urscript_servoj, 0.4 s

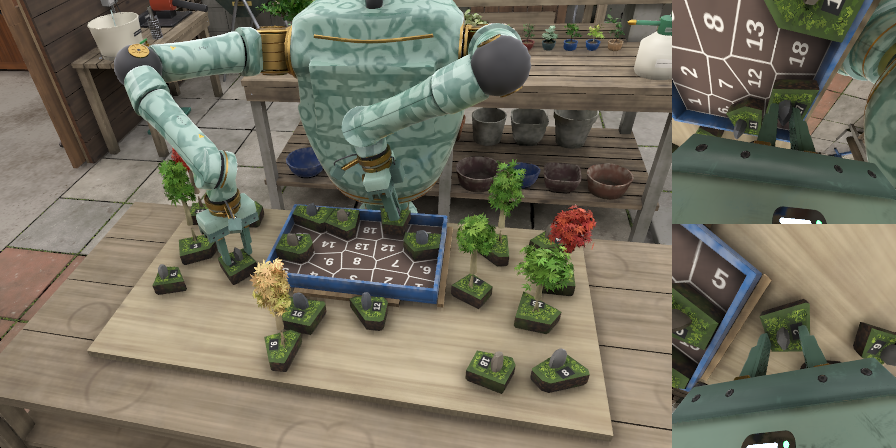R joints 113 45 -128 109 -107 73 -12, 446 -240 66, 0 -1 -100, 77 -63 0, 40. L joints 115 7 -119 124 -106 86 -5, 296 71 93, 0 26 -97, -100 -2 0, 17. Torso joints 355. Base. Camera 1210 227 794, -75 -24 -62, -24 97 -9
servoj([1.9761, 0.7798, -2.2309, 1.9061, -1.8640, 1.2823, -0.2009]) # right
rq_move(163) # right
servoj([2.0147, 0.1300, -2.0692, 2.1683, -1.8587, 1.4996, -0.0893]) # left
rq_move(216) # left
set_torso([0.355])
set_base([0.000, 0.000, 0.0000])

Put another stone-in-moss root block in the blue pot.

servoj([1.9757, 0.7802, -2.2311, 1.9074, -1.8654, 1.2817, -0.1990]) # right
servoj([1.9918, 0.1210, -2.0886, 2.1610, -1.8822, 1.4847, -0.0734]) # left
rq_move(255) # left
set_base([0.000, 0.000, -0.0002])
